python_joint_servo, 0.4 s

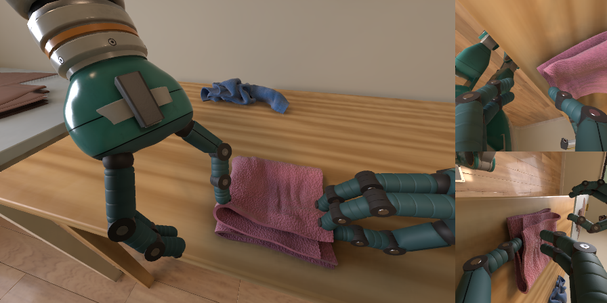R joints 60 75 -82 126 114 -18 -63, 315 -83 44, 1 81 -58, -1 58 81, 26, tips 0 -22 145, 12 21 147, -12 21 147. L joints 105 63 -113 134 -87 32 48, 272 76 71, -17 -42 -89, 84 -54 9, 50, tips 0 34 146, 12 -33 147, -12 -33 147. Torso joints 469. Base. Head 14 39. Camera 191 21 230, 75 19 -63, 25 -97 0
right.servo_j([1.041, 1.307, -1.435, 2.191, 1.996, -0.322, -1.103])
right.gripper.move(0.026)
right.move_thumb(0.000, -0.022, 0.145)
right.move_index(0.012, 0.021, 0.147)
right.move_middle(-0.012, 0.021, 0.147)
left.servo_j([1.836, 1.098, -1.969, 2.342, -1.527, 0.560, 0.838])
left.gripper.move(0.050)
left.move_thumb(0.000, 0.034, 0.146)
left.move_index(0.012, -0.033, 0.147)
left.move_middle(-0.012, -0.033, 0.147)
torso.move(0.469)
base.move(0.000, 0.000, 0.000)
head.move(0.249, 0.681)

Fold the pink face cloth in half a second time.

right.servo_j([1.050, 1.302, -1.443, 2.193, 1.983, -0.317, -1.085])
left.servo_j([1.828, 1.112, -1.968, 2.385, -1.697, 0.534, 0.715])
left.move_index(0.012, -0.032, 0.147)
left.move_middle(-0.012, -0.032, 0.147)
head.move(0.248, 0.680)
